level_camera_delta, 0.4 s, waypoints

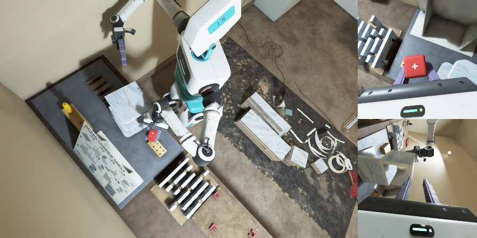R -128 964 660, 24 0 -97, 0 -100 0, 40. L 45 1116 268, -12 90 -42, -96 0 28, 42. Base. Camera 1317, 17 93 33, 98 -18 0

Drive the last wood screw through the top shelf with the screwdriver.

R500500500 L499514500500501501490 B500500500
